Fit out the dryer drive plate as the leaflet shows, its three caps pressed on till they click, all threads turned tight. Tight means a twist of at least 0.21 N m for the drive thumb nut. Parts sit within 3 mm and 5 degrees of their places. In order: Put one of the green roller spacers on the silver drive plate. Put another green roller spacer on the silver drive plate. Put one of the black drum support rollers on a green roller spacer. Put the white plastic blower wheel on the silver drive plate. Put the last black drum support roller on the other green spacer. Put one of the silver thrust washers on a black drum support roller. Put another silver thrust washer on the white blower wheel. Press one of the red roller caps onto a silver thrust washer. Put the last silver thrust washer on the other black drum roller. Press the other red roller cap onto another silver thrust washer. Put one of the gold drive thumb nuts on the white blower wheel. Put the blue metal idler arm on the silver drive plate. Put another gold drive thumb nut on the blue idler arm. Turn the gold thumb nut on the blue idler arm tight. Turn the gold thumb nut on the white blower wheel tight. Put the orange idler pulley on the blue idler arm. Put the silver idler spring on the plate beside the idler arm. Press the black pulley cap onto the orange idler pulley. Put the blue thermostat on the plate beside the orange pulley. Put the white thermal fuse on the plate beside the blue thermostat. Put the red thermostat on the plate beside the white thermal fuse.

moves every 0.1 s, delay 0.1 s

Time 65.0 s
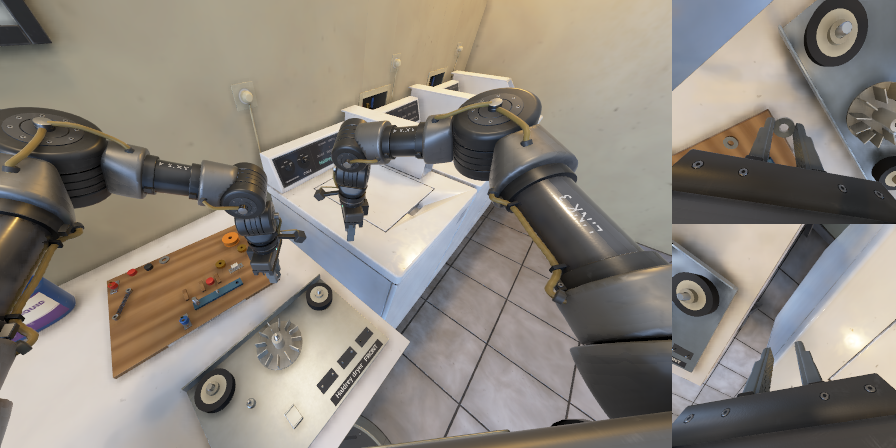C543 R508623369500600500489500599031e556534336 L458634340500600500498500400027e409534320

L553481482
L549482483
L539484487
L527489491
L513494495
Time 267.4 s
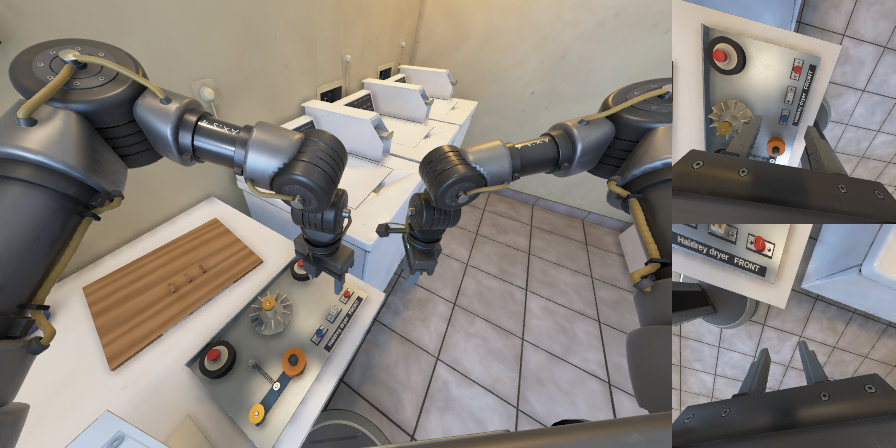C543 R545623334500600500504500600039e599529327 L493611320500600500583500444060e435519319

hold
hold
hold
hold
hold
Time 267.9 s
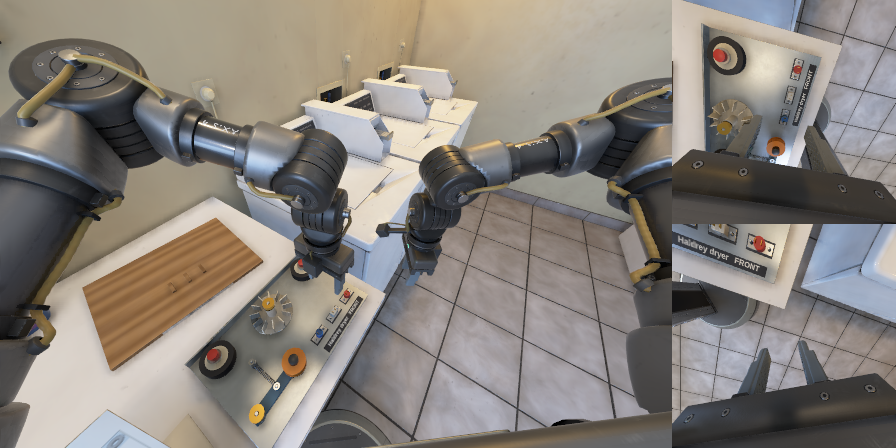C543 R545623334500600500504500600039e599529327 L493611320500600500583500444060e435519319

hold
hold
hold
hold
hold
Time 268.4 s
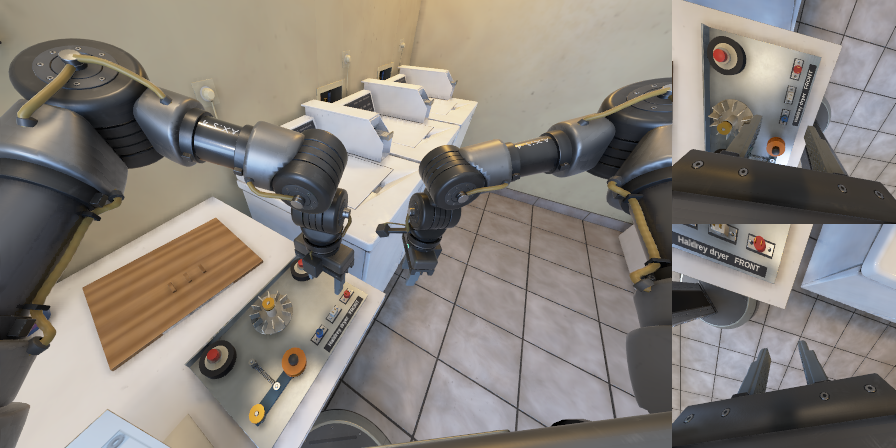C543 R545623334500600500504500600039e599529327 L493611320500600500583500444060e435520319

done
